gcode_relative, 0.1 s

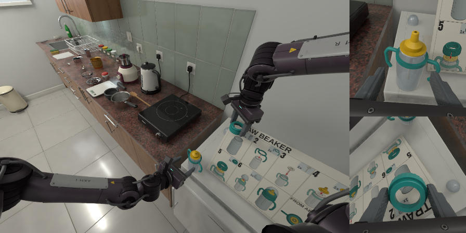R 435 -369 282, -1 0 -100, 100 -5 -1, 59. L 429 -157 104, 45 -78 -44, -86 -50 2, 70. Base. Camera 135 -24 699, 70 -20 -68, -27 -96 0

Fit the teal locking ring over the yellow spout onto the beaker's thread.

T1 G91 G1 X2.0 Y17.8 Z-15.3 A-0.1 B0.2 C0.9 S49.6
T2 G91 G1 X0.3 Y-0.1 Z-2.3 A-0.8 B-0.5 C-0.9 S70.1
